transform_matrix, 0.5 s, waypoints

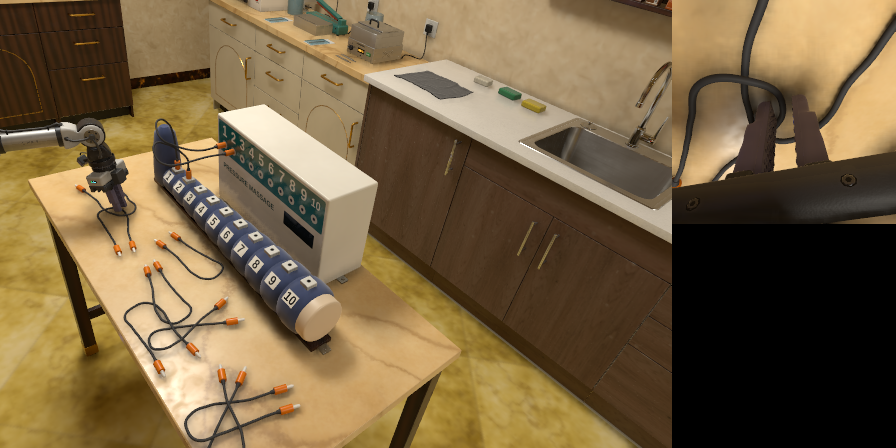R 635 250 819, 13 -19 -97, 81 59 -1, 15. Base. Camera 281 -960 1687, 58 56 -59, 75 -64 13
matrix: -0.578 0.806 0.130 0.635 0.782 0.592 -0.193 0.250 -0.233 -0.010 -0.972 0.819; gripper: 0.015
base: 0.000 0.000 0.000

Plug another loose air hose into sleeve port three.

matrix: -0.571 0.811 0.129 0.635 0.787 0.585 -0.194 0.249 -0.233 -0.009 -0.973 0.813; gripper: 0.000
